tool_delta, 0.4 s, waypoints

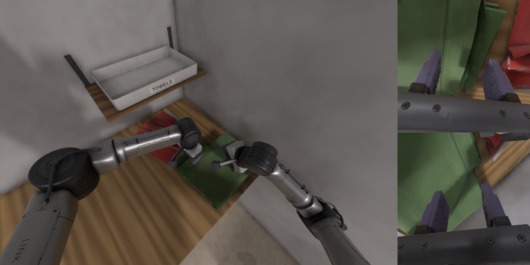R 99 494 267, -42 77 48, -37 -63 68, 48. L -37 562 302, 0 100 0, -70 0 72, 60. Base. Camera 666, 0 80 61, 100 0 0

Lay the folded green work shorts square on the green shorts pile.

L498502513500500500500 B500500500
